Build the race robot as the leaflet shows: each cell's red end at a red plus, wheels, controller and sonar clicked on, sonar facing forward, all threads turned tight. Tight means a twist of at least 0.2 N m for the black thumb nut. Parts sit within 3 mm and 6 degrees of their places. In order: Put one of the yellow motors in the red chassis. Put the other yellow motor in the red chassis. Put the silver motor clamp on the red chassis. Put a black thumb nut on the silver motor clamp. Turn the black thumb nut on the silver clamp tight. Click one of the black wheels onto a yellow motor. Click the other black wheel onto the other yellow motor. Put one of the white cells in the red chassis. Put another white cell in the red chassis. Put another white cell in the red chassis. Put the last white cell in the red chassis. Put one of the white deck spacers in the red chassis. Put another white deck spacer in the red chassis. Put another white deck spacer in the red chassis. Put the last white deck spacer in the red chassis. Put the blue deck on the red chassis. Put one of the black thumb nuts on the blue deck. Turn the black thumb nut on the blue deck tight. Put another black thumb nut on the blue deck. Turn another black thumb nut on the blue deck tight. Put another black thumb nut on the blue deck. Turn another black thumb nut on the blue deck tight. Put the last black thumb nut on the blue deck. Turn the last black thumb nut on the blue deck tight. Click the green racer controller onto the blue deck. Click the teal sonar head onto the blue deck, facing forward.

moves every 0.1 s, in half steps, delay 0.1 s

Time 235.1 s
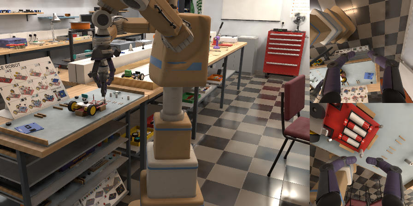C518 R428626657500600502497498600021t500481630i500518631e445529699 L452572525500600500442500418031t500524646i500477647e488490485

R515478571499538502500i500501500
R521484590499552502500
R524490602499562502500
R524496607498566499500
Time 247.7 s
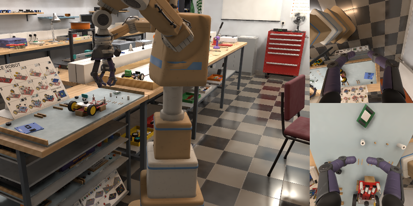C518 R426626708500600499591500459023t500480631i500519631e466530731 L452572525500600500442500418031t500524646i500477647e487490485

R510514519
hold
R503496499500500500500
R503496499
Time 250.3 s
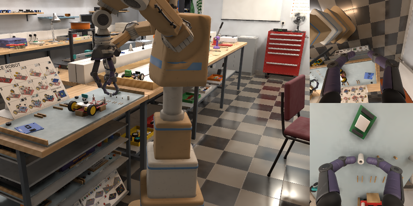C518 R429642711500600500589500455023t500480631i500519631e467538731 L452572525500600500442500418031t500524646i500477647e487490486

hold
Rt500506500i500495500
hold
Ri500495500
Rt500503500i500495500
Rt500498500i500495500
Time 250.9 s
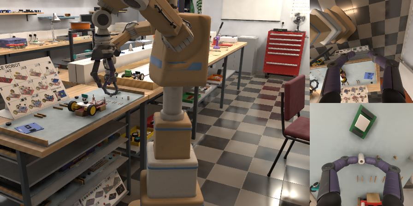C518 R429642711500600500589500455013t500485631i500515631e467538731 L452572525500600500442500418031t500524646i500477647e487490486

Rt500498499i500499499
Rt500501498i500497498
Rt500505497i500496497
R503492499i500494497
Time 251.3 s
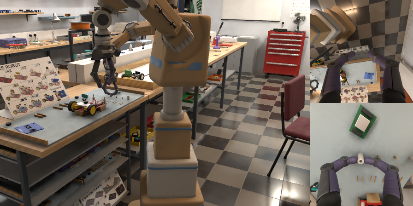C518 R429642711500600500589500455012t500484630i500512630e467538731 L452572525500600500442500418031t500524646i500477647e487490486

R503482499i500493497
R501468498t500504499
R501458498i500493497
R498446490t500505498
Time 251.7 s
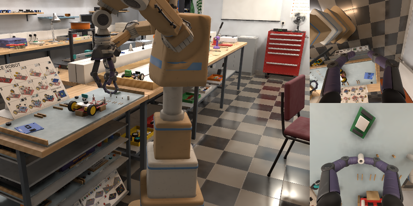C518 R429639711500600500589500455009t500486629i500511630e468537732 L452572525500600500442500418031t500524646i500477647e487490486

R491432478i500492496
R484424458
R475422440
R471438426
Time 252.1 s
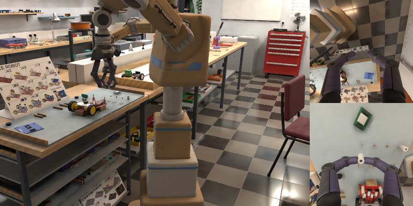C518 R427627707499600500589500455008t500486630i500511630e467531732 L452572525500600500442500418031t500524646i500477647e487490486

R464458409e439470435 Le499500502
R460480403e434474423
R457490401e436484415
R458496402
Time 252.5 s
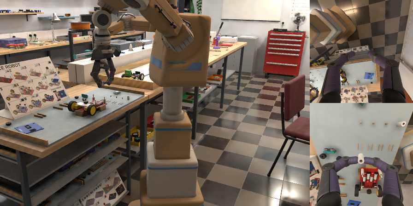C518 R419618689500600500589500455008t500486630i500511630e457526721 L452572525500600500442500418031t500524646i500477647e488490486

R459498400500498500500
R459498400
R459498400
R459502405
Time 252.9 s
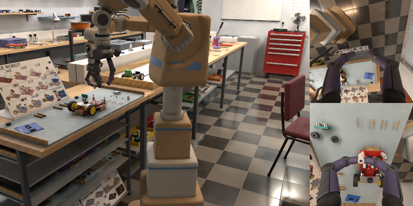C518 R410618669501600500590500456008t500486630i500511630e446526702 L452572525500600500442500418031t500524646i500477647e488490486

R462510408
R467516420
R475514440
R486510466
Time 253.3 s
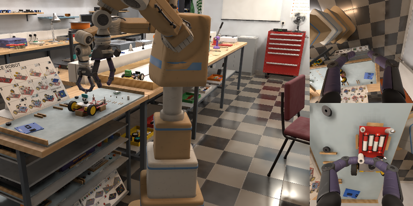C518 R402620650501600500590499456008t500486630i500511630e442529680 L452572525500600500442500418031t500524646i500477647e488490486

R496502487
hold
R503498504499500502500
hold
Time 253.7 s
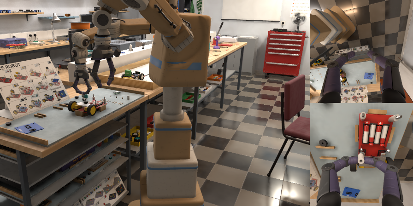C518 R400621645500600500590500456008t500486630i500511630e442531673 L452572525500600500442500418031t500524646i500477647e488490486

hold
hold
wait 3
R509504509499500497500
R511510513500500496500
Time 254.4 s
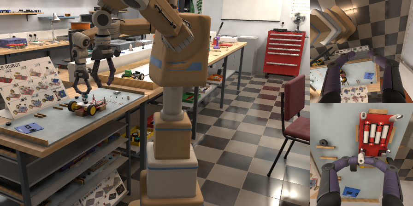C518 R400622645500600500590500456008t500486630i500511630e442531673 L452572525500600500442500418031t500524646i500477647e488490485

R511512510500500496500
R508510506
R505510503
R505508503
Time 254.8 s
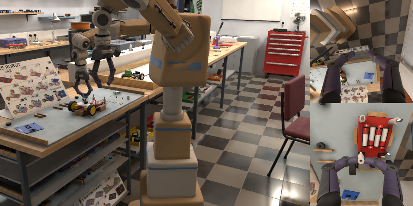C518 R401624647503600500590497456008t500486630i500511630e442533673 L452572525500600500442500418031t500524646i500477647e488490485

R504504502
hold
hold
hold
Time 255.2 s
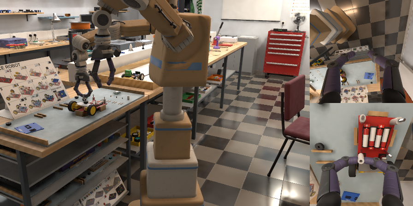C518 R401626647503600500590498456009t500486630i500511630e442534672 L452572525500600500442500418031t500524646i500477647e488490485

hold
hold
R506498505
hold
hold
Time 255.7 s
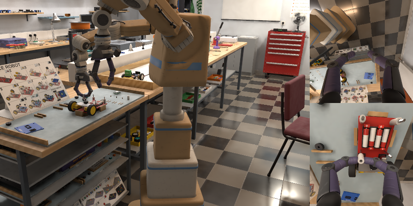C518 R401626647503600500590498456008t500486630i500511630e442534673 L452572525500600500442500418031t500524646i500477647e488490486

hold
R505510503
R505522503
R505530503
R504532505i500493497
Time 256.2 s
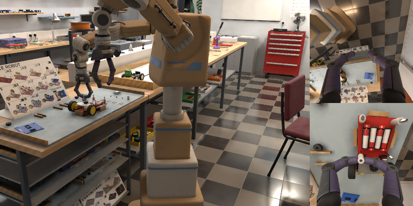C518 R401628647503600500590498456009t500486630i500511630e442536672 L452572525500600500442500418031t500524646i500477647e488490485

R504532505t500505497i500492496
R504526505
hold
R504504505
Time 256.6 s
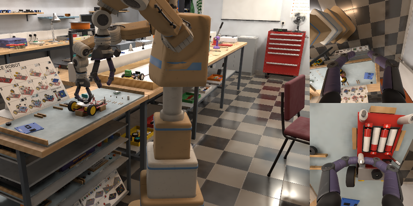C518 R401635647503600500590497456009t500486630i500511630e443540670 L452572525500600500442500418031t500524646i500477647e488490486

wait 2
Rt500504498i500494497
Rt500501499i500498499
Rt500499500i500501500
Rt500497500i500503500
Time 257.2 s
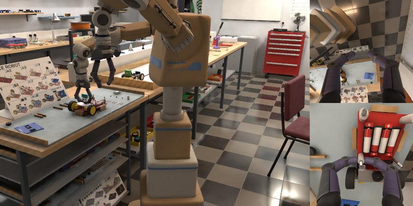C518 R401636647503600500590498456009t500486630i500511630e443541669 L452572525500600500442500418031t500524646i500477647e488490486

Rt500495500i500505500
Rt500494500i500506500
Rt500497500
hold
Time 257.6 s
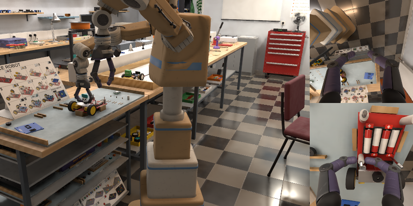C518 R401636648503600500590498456018t500481630i500516630e443541670 L452572525500600500442500418031t500524646i500477647e488490486

R506494501t500501500i500501500
R505478503
R504462502
R504450502
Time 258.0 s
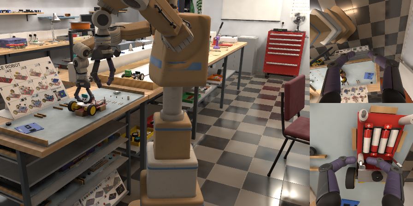C518 R401634648503600500590498456021t500481630i500519631e443540670 L452572525500600500442500418031t500524646i500477647e488490486

R505454503
R505468503
hold
hold
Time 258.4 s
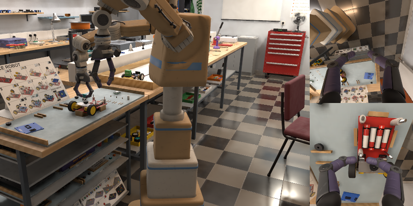C518 R401626647502600500590498456021t500481630i500519630e442534673 L452572525500600500442500418031t500524646i500477647e488490485

hold
R520492517t500499500i500501500
R541484535
R561480552
